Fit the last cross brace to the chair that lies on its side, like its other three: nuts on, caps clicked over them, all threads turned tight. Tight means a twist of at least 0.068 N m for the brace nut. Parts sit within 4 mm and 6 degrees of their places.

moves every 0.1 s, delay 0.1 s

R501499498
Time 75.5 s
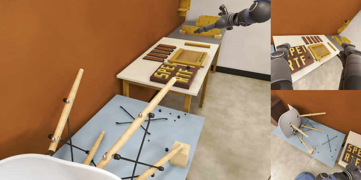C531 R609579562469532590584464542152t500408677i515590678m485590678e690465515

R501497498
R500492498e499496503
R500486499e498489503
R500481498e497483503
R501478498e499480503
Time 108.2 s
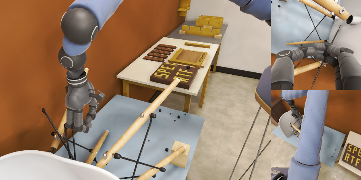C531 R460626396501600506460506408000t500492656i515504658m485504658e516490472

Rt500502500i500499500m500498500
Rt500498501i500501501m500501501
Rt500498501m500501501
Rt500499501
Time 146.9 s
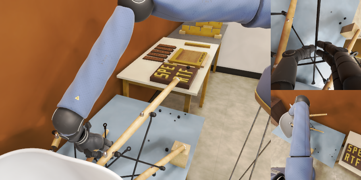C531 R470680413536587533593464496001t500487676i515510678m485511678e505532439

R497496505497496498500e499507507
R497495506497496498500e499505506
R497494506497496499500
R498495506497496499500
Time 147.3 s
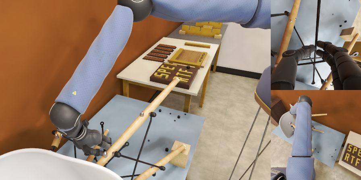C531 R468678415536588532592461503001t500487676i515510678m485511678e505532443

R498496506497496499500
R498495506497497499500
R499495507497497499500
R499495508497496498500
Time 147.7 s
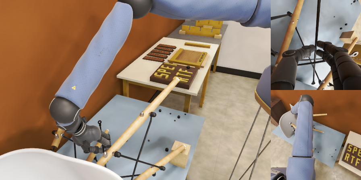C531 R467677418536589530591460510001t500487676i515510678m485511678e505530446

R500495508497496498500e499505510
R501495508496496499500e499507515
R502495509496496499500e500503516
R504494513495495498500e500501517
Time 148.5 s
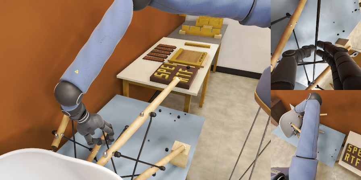C531 R470673429538590523586457527001t500487676i515510678m485511678e506525464

R512488519497499499500e503497529
R512488519498501500500e504502535
R513489520e505501533
R513490520500503500500
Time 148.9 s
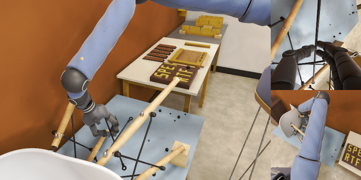C531 R475669438538590520586457528001t500487676i515510678m485511678e508523479

R513488519501503500500
R512488519502504501500
R511489519503504501500
R511490519503505500500
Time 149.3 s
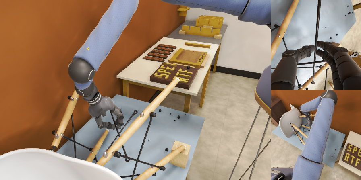C531 R480665446538590521588458522001t500487676i515510678m485511678e511519489

R511490519503505500500
R510491516502504500500
R508492512502503500500
R505495506
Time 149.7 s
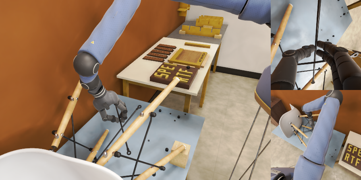C531 R484662453539590521589458515001t500487676i515510678m485511678e514517496

hold
hold
hold
hold
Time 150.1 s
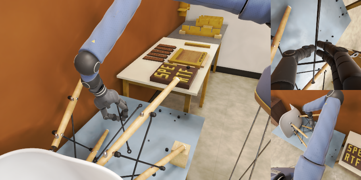C531 R484662454539589522589457515001t500487676i515510678m485511678e514517496

R500498500
R499498500 B498501500
R497498500 B496501500
R497498500 B495502500
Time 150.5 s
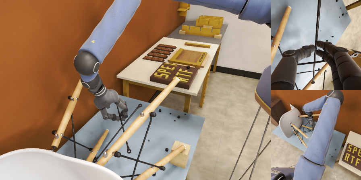C531 R484662454539589522589457515001t500487676i515510678m485511678e514517495

R495497501 B494502500
R493498501 B493502500
R492498501 B492503500
R491499502 B490504500
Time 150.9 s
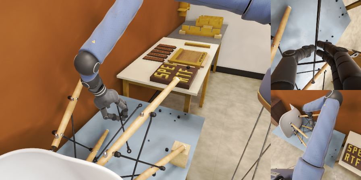C531 R484662454539589522589457515001t500487676i515510678m485511678e517518493

R489498502 B489504500
R489497502500500501500 B488504501
R488497503 B487504500
R487498503e496504489 B486505500
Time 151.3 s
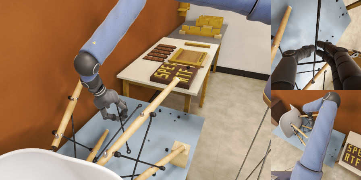C531 R484662454539590522589458515001t500487676i515510678m485511678e521518490

R486498503e495504486 B486505500
R485498503 B485505500
R485498503 B485505500
R485499504 B485506500
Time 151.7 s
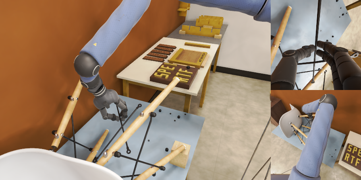C531 R483661454539590522589458515001t500487676i515510678m485511678e526519484

R485499504 B484506500
R485499504 B483506500
R485497504 B483505501
R484497504 B484505501
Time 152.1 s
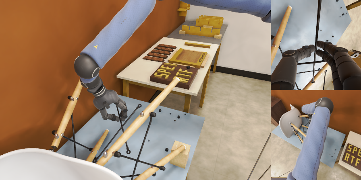C531 R483662454539589522589457515001t500487676i515510678m485511678e531521477

R483498504 B484506500
R485499503 B484506500
R486498503 B484505500
R486498503 B485505500
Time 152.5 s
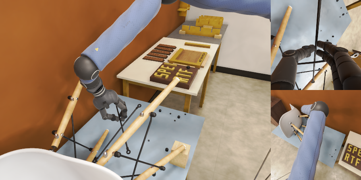C531 R483662453539589522589457515001t500487676i515510678m485511678e537523470

R487498503 B486505500
R487499503t500517493m500484493 B486505500
R488498503 B487505500
R489497502 B488504500
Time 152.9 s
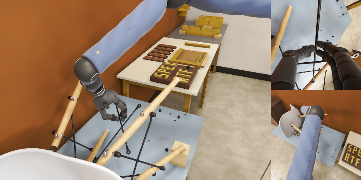C531 R483662454539590521589457515001t500487676i515510678m485510678e541526464

R490498502 B489504500
R492498502 B490503500
R493498502 B492503500
R494499501 B493502500
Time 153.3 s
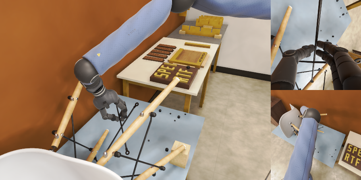C531 R483662453539590522589458515001t500486677i515510678m485509678e545529458

R495498501 B494502500
R496497501 B495502500
R498497500t500519491m500486493 B496501500
R500498500
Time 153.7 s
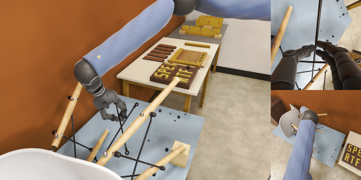C531 R483662453539590522589458515001t500486677i515510678m485510678e547531455

hold
hold
hold
hold
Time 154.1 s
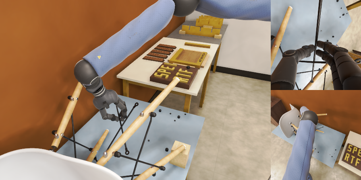C531 R483662454539590522589458515001t500487677i515510678m485509677e547531455

hold
hold
hold
R503497503499499502500
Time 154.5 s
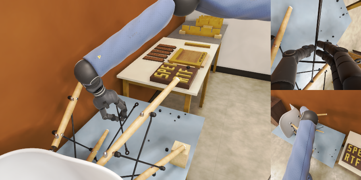C531 R483662454539590522589458515001t500487677i515510678m485509677e547531456

R504495507498498504500
R506493513496497506500
R507494515495497507500
R508494518494496509500e515489558
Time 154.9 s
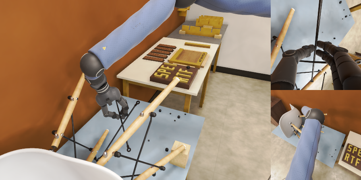C531 R484660459531593519592465520001t500487677i515510678m485510678e550523471

R508495519493495510500e519497566
R508495522492494511500e523501569
R508496524492493511500e527504568
R508497526493493511500t500513494m500484493e529510565
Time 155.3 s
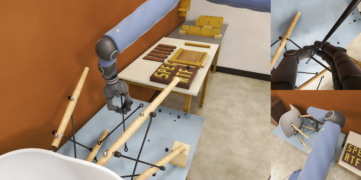C531 R487660468515598512593482531000t500494674i515504675m485504675e561521500

R508498527493492510500t500513494i500492497m500491497e531516562
R508502529494491509500e533522559
R508504531495490509500t500513493i500491496e533522553
R508506532495490509500t500513493i500490496m500490496e532513545
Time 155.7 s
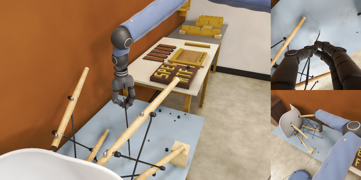C531 R489661480500600505590498544000t500494674i515504676m485504676e575527525

R507507533495489509500e532509541
R507509532496488508500e530508535
R507510533497488507500t500514493e529511532
R507513533497488506500t500512494i500492496m500492496e529522531
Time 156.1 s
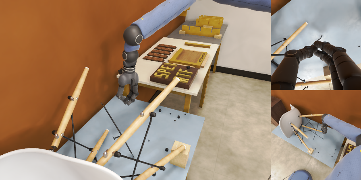C531 R492665494489599498581510558000t500494674i515504676m485504676e588529540

R507514535498487506500t500506497i500497499m500497498e530522530
R507516535499487506500t500500499i500501501m500501501
R507516534499486506500t500497501i500503502m500503502
R507516533499486505500m500503501
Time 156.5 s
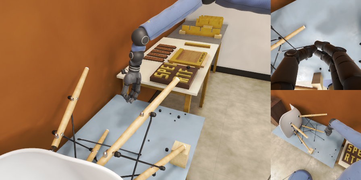C531 R494672509482598493567517572000t500492675i515505677m485505677e600536551

R507519533500487504500i500502501e518518515
R506519533500487504500m500501500e517522514
R507519533500486504500t500507497i500496498m500495498
R507520533500486504500t500514493i500490495m500489495
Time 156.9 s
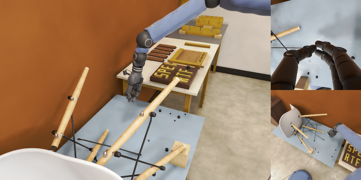C531 R496682525478597488547521585000t500493675i515506677m485506677e607542557

R507520532501487504500t500516492i500487494m500487494
R507518528501488503500t500509496i500493497m500493497
R506515525501489503500t500502499i500498499m500498499
R506513521500490502500t500497501i500503501m500502501
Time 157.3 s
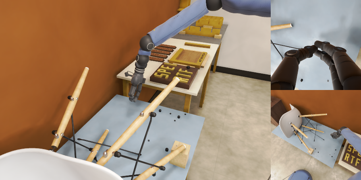C531 R498689535477596486533522592000t500494674i515505677m485505677e611546560

R505510517500492502500t500497501i500502501m500502501
R504508514501494502500
R504506511501495501500
R502503506
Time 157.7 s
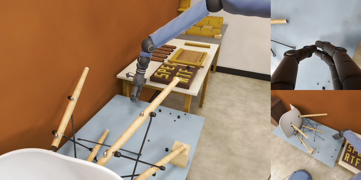C531 R500694542477596484523522595000t500492675i515507677m485507677e612548560

Rt500506498i500495498m500495498
Rt500513494i500489495m500490495
Rt500516492i500487494m500487494
Rt500509496i500492497m500492497
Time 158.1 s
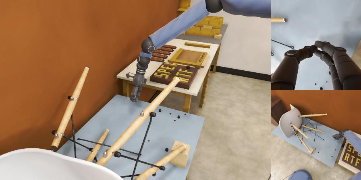C531 R500694543477596484523522595000t500494674i515505677m485505677e612548560

Rt500503499i500498499m500497499
R501497499t500497501i500502501m500502501
R501497498
hold
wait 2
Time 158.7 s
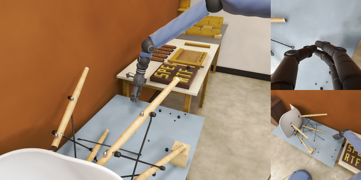C531 R500694542477596484523522595000t500492675i515506678m485506677e612548560

Rt500501500i500499500m500499500
R503498499 B501500500
R504498499 B503499500
R505498498 B504498500
R506498498 B505498500
R508498498 B507498500
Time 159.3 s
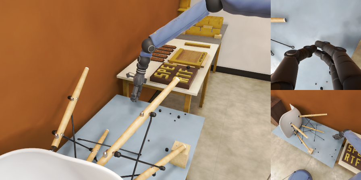C531 R500694542477596484523522595000t500492675i515506678m485506678e612548562

R510497497 B509498500
R511498496 B509497500
R512499496 B510496500
R513498496 B512496500
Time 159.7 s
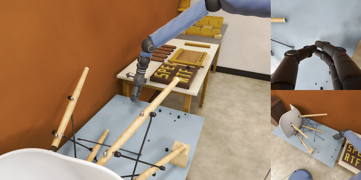C531 R501694542477596484523521595000t500492675i515506678m485506678e611547565

R513498496e505500503 B513496500
R514498495e505498503 B513496500
R516497495 B514495500
R517498495 B515495500
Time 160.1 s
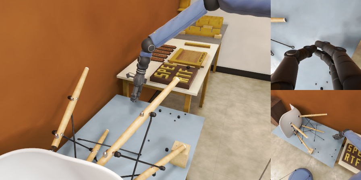C531 R500694542477596484523521595000t500492675i515506678m485506678e610546568

R517499496 B515495501
R517499495 B516495501
R518497495 B516494500
R518498495 B516494500
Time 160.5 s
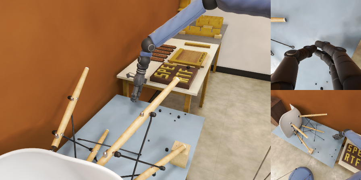C531 R500694542477596484522522595000t500492675i515506678m485506678e609546573

R518498495 B517494500
R517498494 B517495500
R517498494 B516495500
R518498494 B516495500
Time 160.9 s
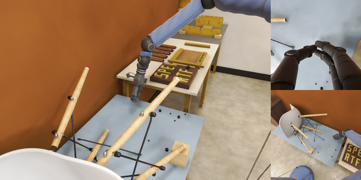C531 R500694542477596484523521595000t500492675i515506678m485506678e607546577

R517498495 B516494500
R516499496 B515495500
R515498495 B515495500
R515498495 B514495500
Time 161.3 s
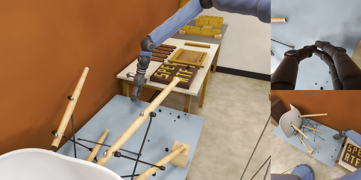C531 R500694542477596484522522595000t500492675i515506678m485506678e606547581

R514498496 B513496500
R514499497 B512496500
R513498496 B511496500
R511498496 B510497501
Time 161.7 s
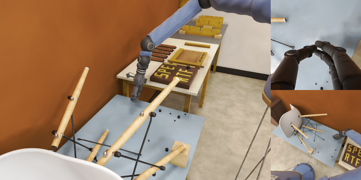C531 R500694542477596484522521595000t500492675i515506678m485506678e605547584

R510498497 B508498500
R508498497 B507498500
R507498498 B506498500
R505498498 B505498500
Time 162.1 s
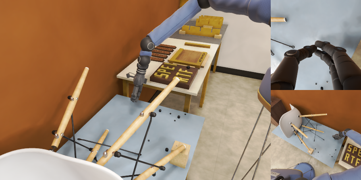C531 R500694542477596484522522595000t500492675i515506678m485506678e605547586

R504499498 B503498500
hold
R502498499
hold
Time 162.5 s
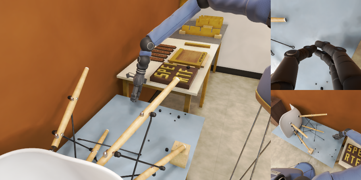C531 R500694542477596484522522595000t500492675i515506678m485506678e604547586

hold
hold
hold
Rt500497502i500502501m500502501
Rt500479507i500521506m500521506
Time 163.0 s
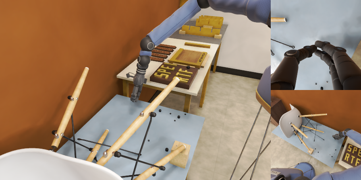C531 R500694542477596484522522595000t500492675i515506678m485506678e604547586

Rt500452510i500549508m500550508
Rt500437504i500571501m500571501
Rt500443496i500554497m500554497
Rt500464492i500530495
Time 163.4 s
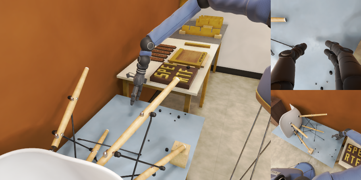C531 R500694542477596484522522595104t500437685i515563685m485564685e604547586

Rt500480493i500519494m500519494
Rt500492497m500512496
hold
R500498495t500506499i500495499m500494499
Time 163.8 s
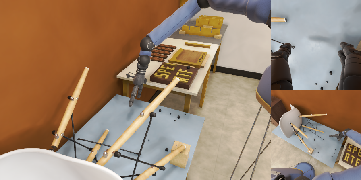C531 R500694542477596484522522595152t500410677i515589679m485589679e604547586

R498498487t500510499i500489499m500489499e495504498
R497498478502504500500t500510499i500489500m500489500e489507496
R495497469505511498500t500509499i500489499m500489499
R493496464507518497500t500507500i500488500m500488500
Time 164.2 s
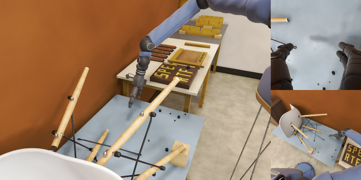C531 R499694534477597488529519594131t500422677i515576678m485576678e600549585

R493496462508522498500t500506500i500488500m500489500
R494496465507524499500t500506500i500488500m500488500
R495495468505525500500t500507500i500488500m500488500
R495495470502526501500t500508500i500488500m500488500e464503481
